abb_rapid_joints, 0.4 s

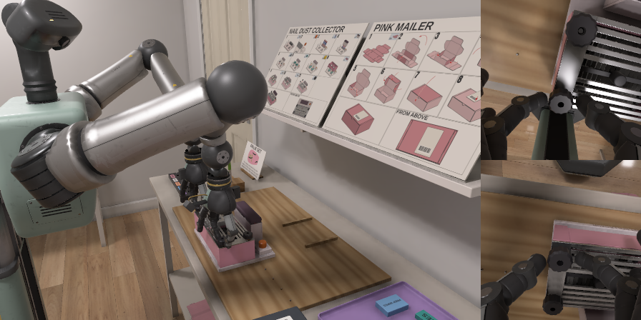R joints 116 29 -116 127 -66 10 82, 413 -118 108, 0 1 -100, -20 98 1, 30, tips 0 -25 145, 23 82 143, 0 23 147, -23 82 143. L joints 121 23 -123 125 -58 12 -73, 414 97 109, 1 0 -100, 16 -99 0, 29, tips 0 25 145, 23 -79 144, 0 -22 146, -23 -79 144. Torso joints 664. Base. Camera 145 -936 614, 35 88 -32, 92 -39 -4
T_ROB_R: MoveAbsJ [115.9,29.4,-116.4,126.5,-65.9,10.0,82.5], vmax, fine, tool0;
T_ROB_R: g_MoveTo 29.9;
T_ROB_R: Set_thumb [0.0,-25.0,145.4];
T_ROB_R: Set_index [23.0,82.1,142.9];
T_ROB_R: Set_middle [0.0,22.5,146.8];
T_ROB_R: Set_ring [-23.0,81.9,143.3];
T_ROB_L: MoveAbsJ [121.4,22.7,-122.5,125.4,-58.0,12.3,-72.9], vmax, fine, tool0;
T_ROB_L: g_MoveTo 29.0;
T_ROB_L: Set_thumb [0.0,25.0,144.9];
T_ROB_L: Set_index [23.0,-79.3,144.2];
T_ROB_L: Set_middle [0.0,-21.7,146.3];
T_ROB_L: Set_ring [-23.0,-78.6,144.3];
Set_torso [663.6];
Set_base [0.0,0.0,0.0];

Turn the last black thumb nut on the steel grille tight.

T_ROB_R: MoveAbsJ [118.4,28.2,-119.6,126.7,-62.9,10.8,29.6], vmax, fine, tool0;
T_ROB_R: g_MoveTo 33.8;
T_ROB_R: Set_thumb [0.0,-26.1,145.3];
T_ROB_R: Set_index [23.0,101.8,129.9];
T_ROB_R: Set_middle [0.0,25.1,146.8];
T_ROB_R: Set_ring [-23.0,101.8,129.9];
T_ROB_L: MoveAbsJ [117.5,24.4,-118.0,125.1,-63.0,11.1,-19.6], vmax, fine, tool0;
T_ROB_L: g_MoveTo 33.4;
T_ROB_L: Set_thumb [0.0,26.2,144.9];
T_ROB_L: Set_index [23.0,-96.9,133.9];
T_ROB_L: Set_middle [0.0,-24.9,146.4];
T_ROB_L: Set_ring [-23.0,-96.4,134.0];
Set_base [-0.1,0.0,0.0];
